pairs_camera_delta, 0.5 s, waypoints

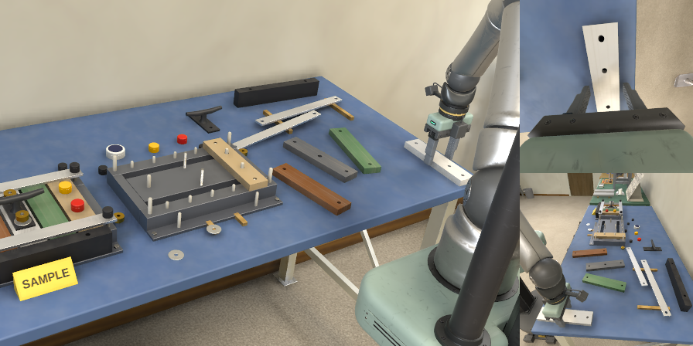R 448 -40 1680, -11 84 52, 85 -19 49, 61. Base. Camera 1592, 11 -85 -52

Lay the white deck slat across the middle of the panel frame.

position x=+0 y=-4 z=-2 rotation rx=-0.3 ry=-0.6 rz=+0.0 grip=-28
